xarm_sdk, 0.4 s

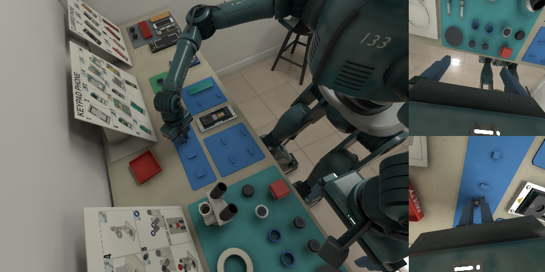R 531 -155 12, 0 0 -100, -86 -51 0, 15. L 330 298 230, 0 0 -100, 0 -100 0, 110. Base. Camera 516 289 665, -8 -54 -84, -92 37 -15
right.set_servo_cartesian([531.3, -155.5, 12.0, -179.9, -0.2, -59.1])
right.set_gripper_position(120)
left.set_servo_cartesian([330.3, 297.9, 230.0, 180.0, 0.0, 0.1])
left.set_gripper_position(850)
base.move(0.0, 0.0, 0.0)

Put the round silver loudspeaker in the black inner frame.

right.set_servo_cartesian([526.2, -156.2, 39.0, -179.9, -0.2, -54.3])
right.set_gripper_position(115)
base.move(-0.2, -0.1, 0.0)
